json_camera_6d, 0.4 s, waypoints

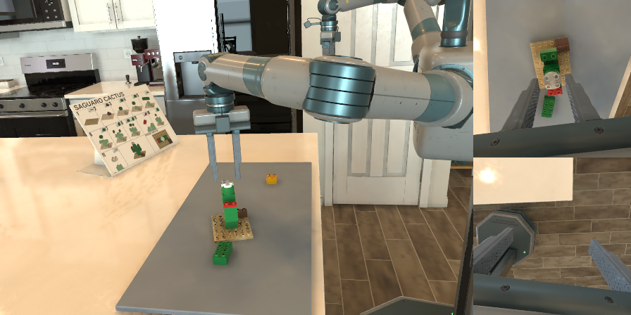R 375 -346 1608, 7 94 34, 36 -35 87, 128. L -25 43 973, 7 94 34, 99 -11 8, 43. Base. Camera 537, -7 -94 -35
{"right": {"position": [0.375, -0.346, 1.608], "rotation": [-0.931, -0.059, 0.359, 0.356, -0.347, 0.868], "gripper": 0.128}, "left": {"position": [-0.025, 0.043, 0.973], "rotation": [-0.110, -0.336, 0.935, 0.991, -0.106, 0.079], "gripper": 0.043}, "base": [0.000, 0.000, 0.000]}

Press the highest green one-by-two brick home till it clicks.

{"right": {"position": [0.376, -0.346, 1.608], "rotation": [-0.931, -0.058, 0.359, 0.356, -0.347, 0.868], "gripper": 0.128}, "left": {"position": [-0.025, 0.007, 0.930], "rotation": [-0.110, -0.336, 0.936, 0.991, -0.106, 0.079], "gripper": 0.043}, "base": [0.000, 0.000, 0.000]}
